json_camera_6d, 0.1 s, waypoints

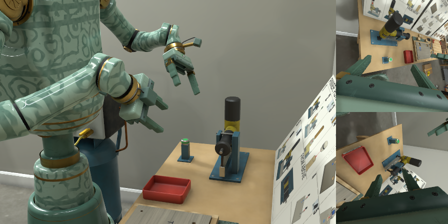R -20 14 1005, 56 47 68, 17 -87 46, 56. L 61 -83 1285, 28 87 -40, -56 -19 -81, 110. Base. Camera 1337, -3 -95 -31
{"right": {"position": [-0.020, 0.014, 1.005], "rotation": [-0.809, 0.138, 0.571, 0.174, -0.873, 0.457], "gripper": 0.056}, "left": {"position": [0.061, -0.083, 1.285], "rotation": [0.783, -0.447, -0.434, -0.557, -0.192, -0.808], "gripper": 0.110}, "base": [0.000, 0.000, 0.000]}

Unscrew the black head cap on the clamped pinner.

{"right": {"position": [0.031, -0.035, 1.019], "rotation": [-0.821, 0.283, 0.496, 0.086, -0.797, 0.598], "gripper": 0.056}, "left": {"position": [0.095, -0.091, 1.255], "rotation": [0.753, -0.299, -0.587, -0.631, -0.075, -0.772], "gripper": 0.110}, "base": [0.000, 0.000, 0.001]}
